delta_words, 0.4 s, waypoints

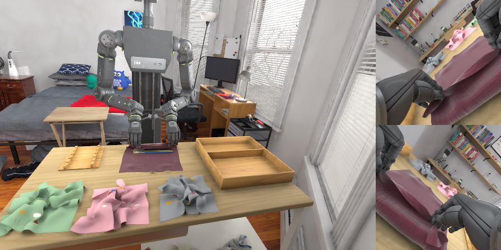R -210 455 828, 5 97 -22, 24 -22 -95, 0, tips 15 40 104, 19 50 107, 3 36 103, -11 38 102, -23 40 92. L -52 455 865, 6 98 -21, -25 21 94, 0, tips 14 -41 104, 19 -45 106, 3 -39 106, -11 -39 102, -24 -40 92. Base. Camera 499, 3 37 93, 100 -8 0

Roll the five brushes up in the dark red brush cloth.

R right 6 down 8 near 22 tipaway 17 tipleft 4t505540472i495469485m501494496r500501500l500500500 L right 5 down 8 near 22 tipaway 17 tipleft 5t505460473i496529484m501513492l500499500 B500500500
